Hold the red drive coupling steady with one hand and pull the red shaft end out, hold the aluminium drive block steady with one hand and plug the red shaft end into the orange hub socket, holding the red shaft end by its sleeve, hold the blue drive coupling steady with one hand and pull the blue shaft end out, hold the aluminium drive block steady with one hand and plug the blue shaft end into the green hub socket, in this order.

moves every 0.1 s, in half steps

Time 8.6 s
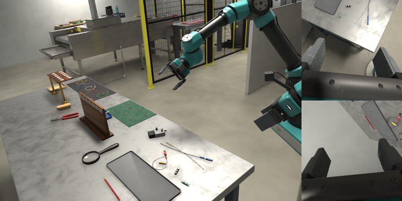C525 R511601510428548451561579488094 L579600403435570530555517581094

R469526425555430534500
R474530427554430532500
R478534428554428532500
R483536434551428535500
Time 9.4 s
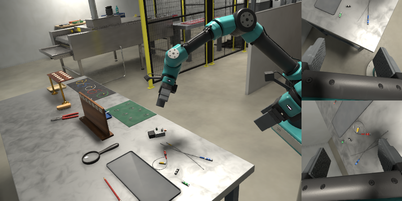C525 R503615482464567435483564575094 L579600403435570530555517581094

R493542457540430529500
R495540464539434524500
R496538469534438523500
R497538470532438520500
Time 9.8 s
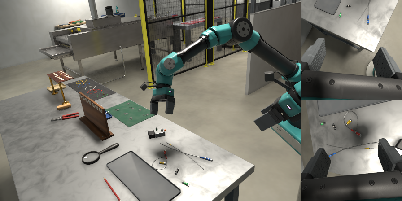C525 R501625473483581443430530564094 L579600403435570530555517581094

R497536476530442518500
R497532479528446515500
R498528483525450512500
R498524486524454511500
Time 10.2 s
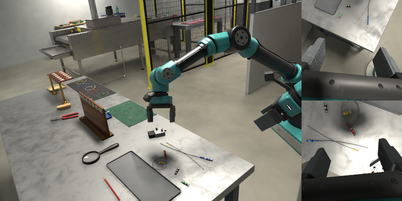C525 R501631469493589455408512538094 L579600403435570530555517581094

R498520489521458508500
R498520491517464506500
R498516491515470505500
R499512493513474505500
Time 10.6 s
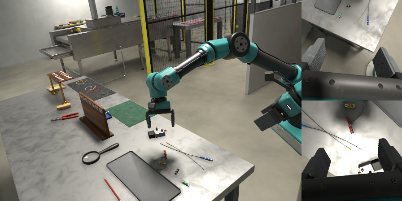C525 R500636466500595468400502507094 L579600403435570530555517581094

R500510494511478503500
R499508496507484502500
R500506497504490502500
hold
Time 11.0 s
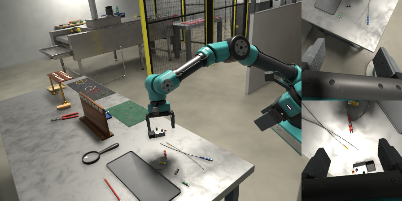C525 R500638465502597474400500494094 L579600403435570530555517581094

R500500500
hold
hold
R500512497501500499460 L488506508503502497460
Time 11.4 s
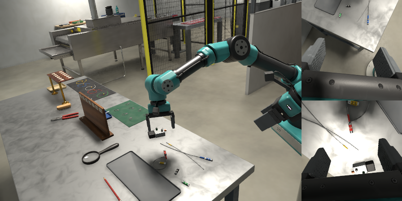C525 R500638465502597474400500493094 L579600403435570530556517581094

R500528494501500499460 L471514516505504493460
R499552490500500500460 L446528530509506486460
R501564489500500500460 L429536541514508482460
R499570487500498500460 L416544547515510478460
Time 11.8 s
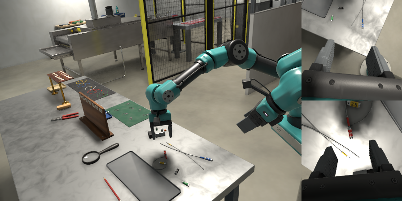C525 R501650463502597475400501493058 L567607410444574539561504579059

R501558489501500501460 L414544548515512478460
R500542492500500500465 L411544551517512477466
R502522493 L416542550517512477500
R500510497500500500500 L413544550517512477500
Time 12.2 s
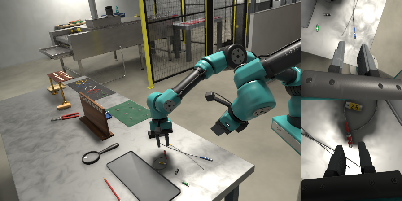C525 R501658461502597475400500493022 L548617421462576552566483573023

L413542550517510480500
L410544550517510480500
L411544548517512477500
L417542546515510478500
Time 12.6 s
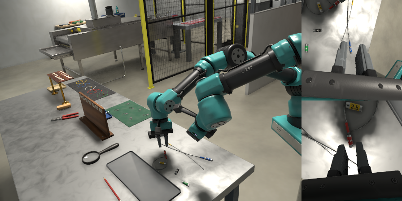C525 R501657461502597475400500493019 L529626432480574564568463564020

L423538543515508481500
L442528531512508486500
L462518521508504490500
L483506511
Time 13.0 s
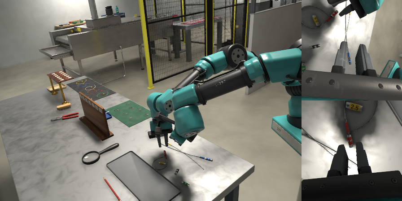C525 R501657461502597475400500493019 L518631438490571570566452558020

hold
hold
hold
R500508497
R503518494501498501500
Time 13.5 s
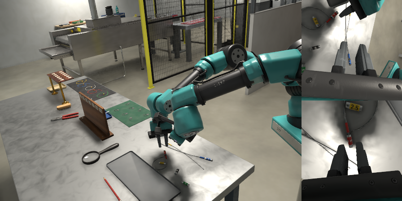C525 R501658461502597475400500493019 L517632438490571570566453558020

R505530490503498500500
R505536490503498500500 L500500500500502500500
R503534492
R502526493
